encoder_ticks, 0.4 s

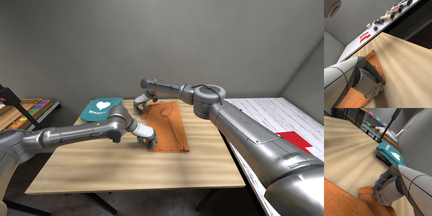R joints 84 12 -79 46 116 -53 -49, 733 122 15, 0 0 -100, 3 100 0, 0, tips 18 46 131, 24 62 135, 6 60 134, -11 59 131. L joints 51 52 -62 129 74 -57 -10, 478 62 15, 0 -1 -100, 0 100 -1, 0, tips 18 -45 132, 25 -61 134, 7 -62 134, -11 -61 131. Torso joints 631. Base. Camera 140 -1 559, 76 -2 -65, -3 -100 0
3002,2180,1150,2576,3362,1445,1493,0,18,46,131,24,62,135,6,60,134,-11,59,131,2624,2644,1339,3515,2889,1402,1938,0,18,-45,132,25,-61,134,7,-62,134,-11,-61,131,631,0,0,2048

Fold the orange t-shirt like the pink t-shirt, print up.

3004,2178,1152,2570,3361,1440,1492,0,18,54,128,23,54,132,6,57,133,-11,58,131,2626,2643,1339,3515,2890,1400,1941,0,18,-56,128,24,-55,133,7,-58,133,-11,-58,131,631,0,0,2048
